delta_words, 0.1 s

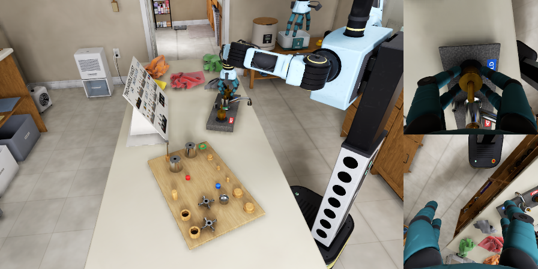R 452 399 1337, 0 100 0, -70 0 -71, 112, tips 19 -66 131, 19 66 131, -19 66 131, -19 -66 131. L 116 691 1282, 0 100 0, 96 0 -29, 31, tips 18 24 131, 19 -24 131, -19 -24 131, -19 24 131. Base. Camera 767, -2 61 80, 100 4 0

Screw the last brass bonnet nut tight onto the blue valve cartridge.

R right 0 tipaway 0 L up 1 ccw 38 close 1t500501500i500500500m500499500 B500500500
